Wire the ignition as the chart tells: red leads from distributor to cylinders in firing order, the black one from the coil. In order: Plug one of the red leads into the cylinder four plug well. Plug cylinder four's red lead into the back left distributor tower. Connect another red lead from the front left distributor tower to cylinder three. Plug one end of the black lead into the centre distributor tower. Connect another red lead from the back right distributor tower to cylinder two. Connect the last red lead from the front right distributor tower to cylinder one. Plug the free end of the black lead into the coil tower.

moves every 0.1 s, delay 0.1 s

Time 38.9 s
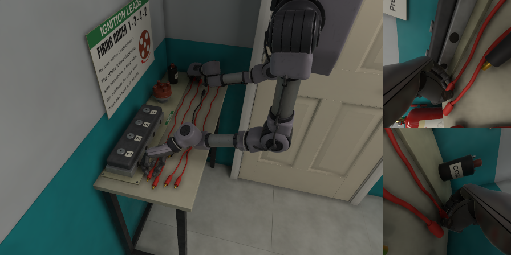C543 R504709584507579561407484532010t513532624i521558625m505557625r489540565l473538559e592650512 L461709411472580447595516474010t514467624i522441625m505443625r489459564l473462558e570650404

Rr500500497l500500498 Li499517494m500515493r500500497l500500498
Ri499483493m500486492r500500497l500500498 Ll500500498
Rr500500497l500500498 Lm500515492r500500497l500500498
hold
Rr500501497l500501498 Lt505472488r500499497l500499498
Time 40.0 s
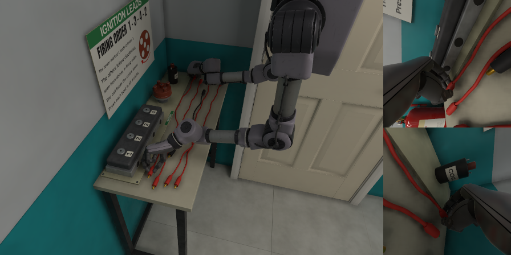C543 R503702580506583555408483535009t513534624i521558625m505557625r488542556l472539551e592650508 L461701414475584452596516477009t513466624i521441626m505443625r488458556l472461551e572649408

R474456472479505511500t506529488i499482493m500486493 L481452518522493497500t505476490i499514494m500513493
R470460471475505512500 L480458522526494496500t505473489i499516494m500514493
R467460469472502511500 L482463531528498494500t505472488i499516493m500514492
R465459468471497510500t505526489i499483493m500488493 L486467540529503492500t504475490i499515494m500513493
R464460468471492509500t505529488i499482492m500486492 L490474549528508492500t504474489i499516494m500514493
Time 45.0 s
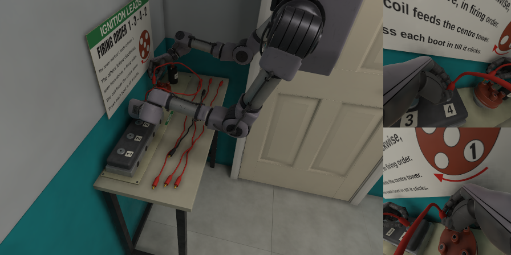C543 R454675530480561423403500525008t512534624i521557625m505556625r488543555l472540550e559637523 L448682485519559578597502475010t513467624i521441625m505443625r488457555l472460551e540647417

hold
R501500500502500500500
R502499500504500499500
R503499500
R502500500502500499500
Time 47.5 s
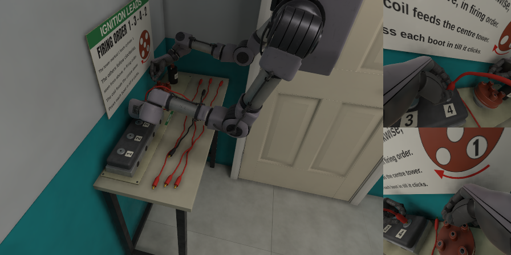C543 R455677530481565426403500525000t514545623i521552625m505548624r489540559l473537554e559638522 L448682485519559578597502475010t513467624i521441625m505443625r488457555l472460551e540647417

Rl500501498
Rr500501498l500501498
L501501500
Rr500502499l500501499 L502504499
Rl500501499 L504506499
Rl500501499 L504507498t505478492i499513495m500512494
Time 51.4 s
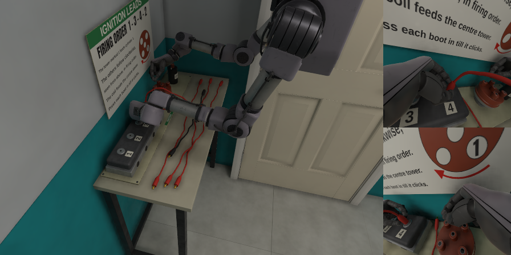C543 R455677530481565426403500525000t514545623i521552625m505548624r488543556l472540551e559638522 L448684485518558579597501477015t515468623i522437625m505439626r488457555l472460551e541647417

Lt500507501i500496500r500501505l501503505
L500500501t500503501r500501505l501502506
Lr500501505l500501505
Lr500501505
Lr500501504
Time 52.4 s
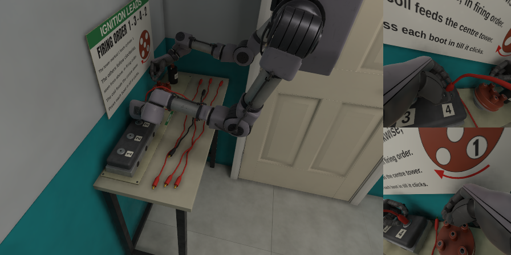C543 R455677530481565426403500525000t514545623i521552625m505548624r488543556l472540551e559638522 L448683485517558580598500479017t515470625i522437625m505438626r489460566l473462560e541647418

Lt500501500i500505500m500506500
L500500500i500505500m500501499
Li499506500
Lt501492498i500503499m500506498
Lt502480494i499508496m500511496r500500497l500500498
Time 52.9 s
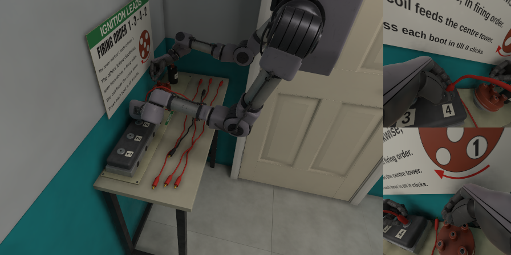C543 R455677530481565426403500525000t514545623i521552625m505548624r488543556l472540551e559638522 L448683485517558580598500479015t515471625i521442626m505442625r489460566l473462560e541647418

Lt502476492i499511495m500512495
Lr500500497l500500497
Li499512495m500512494r500500497
Lt503477491m500513494l500500498
Lt503476491r500500497l500500498
Lr500499497l500500498
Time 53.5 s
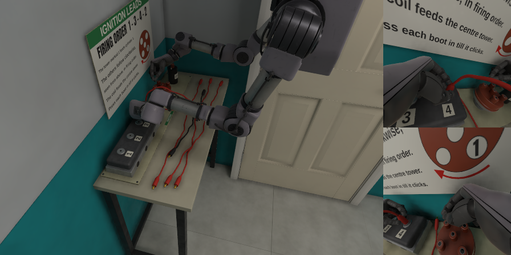C543 R455677530481565426403500525000t514545623i521552625m505548624r488543556l472540551e559638522 L448683485517558580598500479010t515468624i521443625m505444625r489460561l473462556e541647418

Lt503475491i499513495m500514493l500500498
Lt503475490r500499497l500499498
Lt503474490r500499498l500499498
Li499514495l500499498
Lt504473489i499514494m500515492r500499499
L502501500t504472489i499515494l500499499
L502502500l500499499
L503504499t504470487i499516493m500516491l500499499
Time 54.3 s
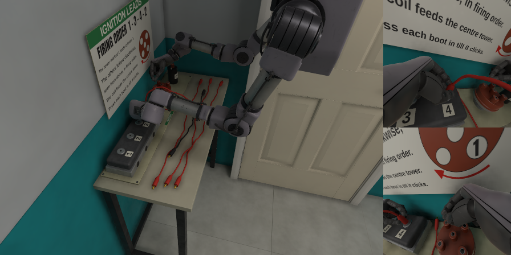C543 R455677530481565426403500525000t514545623i521552625m505548624r488543556l472540551e559638522 L448683485517558580598500479010t515468624i521443625m505444625r488457556l473461551e541647418

L504506499
L504508499
L505509499
L506511498
L507512498
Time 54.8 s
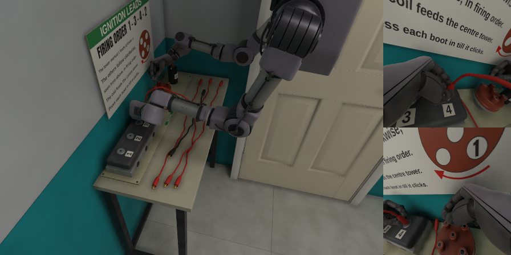C543 R455677530481565426403499525000t514545623i521552625m505548624r488543556l472540551e559638522 L448684485516557580598501479010t515468624i521442625m505443625r488457556l472460550e542647417

L507513498
L508513498t503472488m500518491
L508513498t503471488m500517492
hold
hold
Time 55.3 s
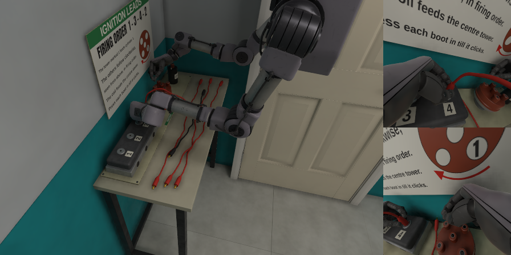C543 R454677530481565426403499525000t514545623i521552625m505548624r488543556l472540551e559638522 L448684485516557581598502480010t516467624i521442626m505443625r488457556l472460550e542647417

hold
hold
hold
R504501498504497502500t504525487i499484493m500489493 L507510499
R506501496508492505500t503514493i499492496m500497497r500499503l500499502 L506508499
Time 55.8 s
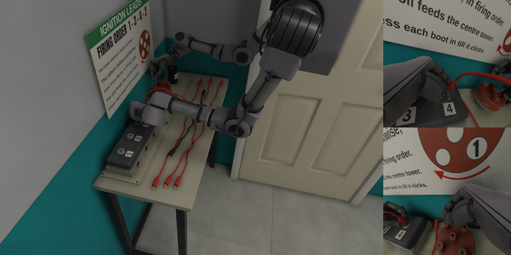C543 R454677530481565427403499525000t514545623i521552625m505548624r488543556l472540551e559638522 L448684485516557581598502480010t516467624i521442626m505443626r488457556l472460550e542647417

R508500494514487508500t501494500i501507500m500511501r500499505l500499504 L504506499
R510499493518484510500t500481502i501515500m500519502r500498508l501498507 L503504500
R511499491520482512500t500481502i501515500m500517502l501498506 L502503500
R511500491520481513500r500499505 L502502500
R510500491520481514500r500499503l500500502 L502502500
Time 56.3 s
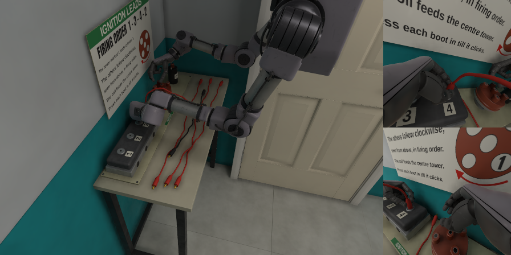C543 R459677527485581444402478496023t515528624i522566625m505566625r489541564l473538558e561639520 L448684485517558580598500479010t516467624i521442626m505443626r488457556l472460550e541647418

R510499491520481514500m500501500l500500501
R511500491520481514500
R511500491520481514500
R511501491520480514500
R511501491519481514500
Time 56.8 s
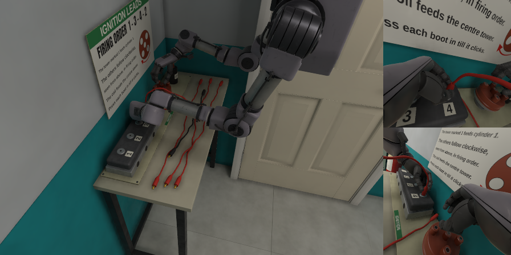C543 R464677523475593472422464449028t515525624i522569625m505568626r489540566l473538560e565642515 L448684485517558580598500479010t515467624i521442626m505443626r488457556l472460550e541647418

R512501491519480515500
R514503490519480515500
R514503491519480515500
R515504490519480515500
R516505489518480515500
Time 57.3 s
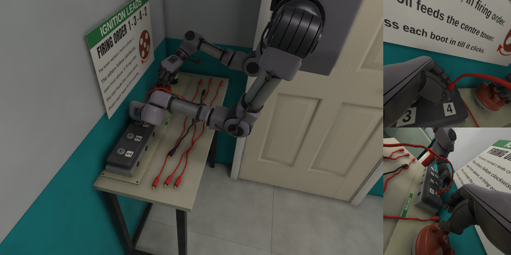C543 R470678519456589492456471415028t515525624i522569625m505568626r489540566l473538560e570645509 L448684485517558580598500479010t515467624i521442625m505443626r488457556l472460550e541647418

R520509486517480514500 Lt504471487i499516493
R527518481513483511500
R532527477509487508500
R528533480504493504500
R519534487501497501500
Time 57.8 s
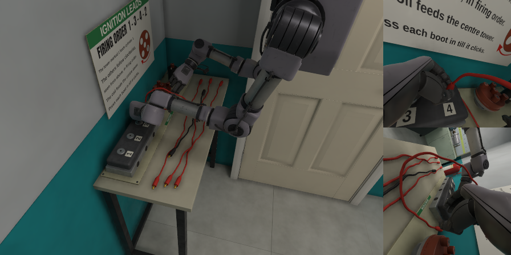C543 R481686511441581496484484403028t515525624i522569625m505568626r489540566l473538560e580648501 L448684485517558580598500479010t515467624i521442625m505443626r488457556l472460550e541647418

R509528493
R504520496
R502510498
hold
hold
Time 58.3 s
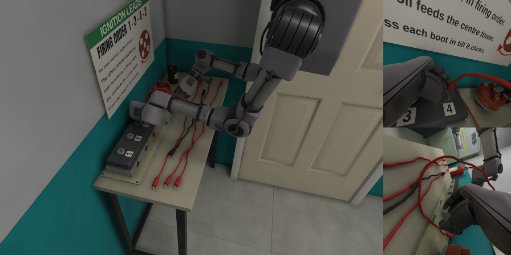C543 R485696508441581496485484402028t515525624i522569625m505568626r489540566l473538560e584649499 L448684485517558580598500479010t515467624i521442625m505443626r488457556l472460550e541647418

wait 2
R501506501
R500512501
R500519502
R499523502501500500500
R500523502
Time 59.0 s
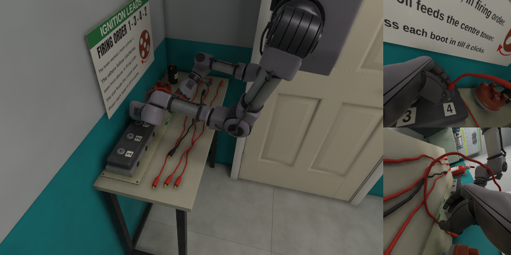C543 R484703509442581496485484402028t515525624i522569625m505568626r489540566l473538560e583649501 L448684485517558580598500479010t515467624i521442625m505443626r488457556l472460550e541647418

R500518501 Lt505471488i499516494m500517491
R501512500
R501508500
R501504500
hold
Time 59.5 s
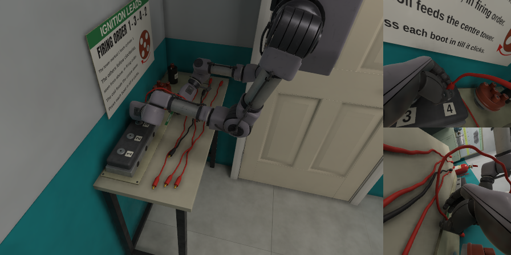C543 R484709509441581497485485402026t514527624i522569625m505568626r489540566l473538560e582648502 L448684485517558580598500479010t516467624i521442626m505443626r488457556l472460550e541647418

hold
Rt502500501i500499500m500498500
Rt501504501i500495500m500494500
hold
Rt501505500i500495500m500494500
Rt502506500i500495500m500494500
Rt502506500i500495500m500494500
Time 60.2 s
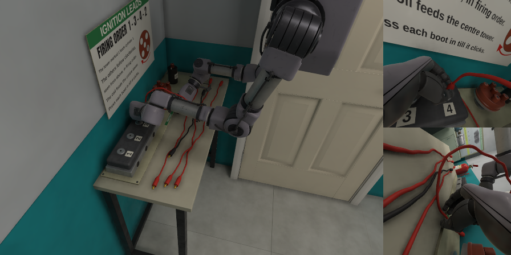C543 R484709509441581497485485402017t513530625i522564625m505562626r489540566l473538560e582648502 L448684485517558580598500479010t516467624i521442626m505443626r488457556l472460550e541647418

Rt502506500i500495500m500494500
Rt502506500i499494500m500494500
Rt501506500i499494500m500494500
Rt501507499i499492499m500493499
Rt501509499i499491499m500493499
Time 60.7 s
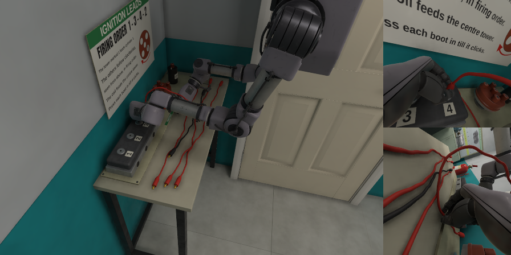C543 R484709509441581496485484402004t514537625i521558626m505554627r489540566l473538560e582648502 L448684485517558580598500479010t516467624i521442626m505443626r488457556l472460550e541647418

Rt501508499i499491498m500496498 L502502500
Rt501506498m500496498
Rt501514496i499490497m500491496r500500499l500500499
Rt502520493i499487496m500488495r500500497l500500497
Rt503525491i499485495m500486493
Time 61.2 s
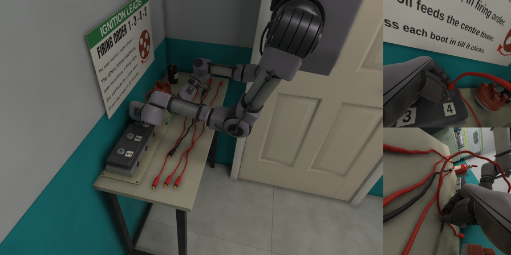C543 R484709509441581496485484402001t514537626i521555627m505552627r489540566l473538559e582648502 L448684485517558580598500479010t516467624i521442626m505443626r488457556l472460550e541647418

Rr500500497l500500497
Rr500500497
Rr500500497l500500498
Rr500500497l500500498
Rr500501497l500501498
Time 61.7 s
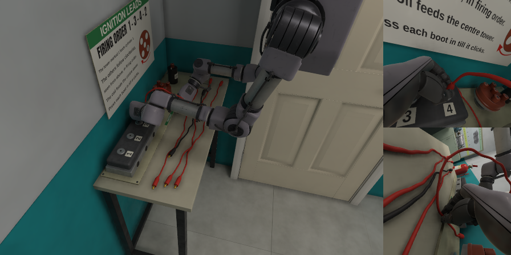C543 R484709509441581496485484402000t514537626i521553626m505550627r489540561l473538555e582648502 L448684485517558580598500479010t516467624i521442626m505443626r488457556l472460550e541647418

R503502500t504528489i499485494m500486492r500501497l500501498
R509497499t505537483i498480492m500482489l500501498
R517491498t505538482i498480491m500481488r500501498
R530487495t505535484i498481492m500483489l500501499
R541489493t504531487i499484493m500485491r500501499l500501499
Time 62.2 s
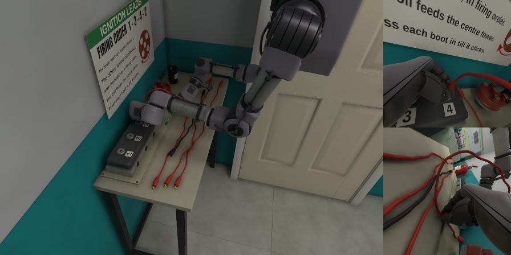C543 R488706508441581496485485402000t514538626i521553626m505550627r488542557l473539552e589650499 L448684485517558580598500479010t516467624i521442626m505443626r488457556l472460550e541647418

R550493491t504534485i498482492m500483490r500501499l500501499
R552496491t505537483i498480491m500482489
R551500492t505538482i498479491m500481488
R550503493
R544504493
